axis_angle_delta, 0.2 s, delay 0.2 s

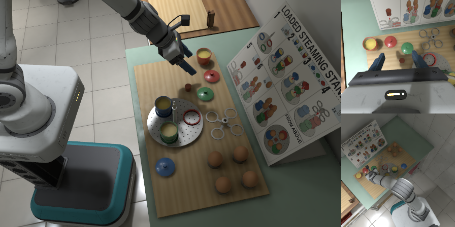R 568 206 132, 59 5 -80, 19 -98 8, 76. Camera 581 -386 770, -8 52 -85, 100 9 -4

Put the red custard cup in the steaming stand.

position: 2.2 8.2 -1.7; rotation: 0.12 -0.58 -0.81 17.4
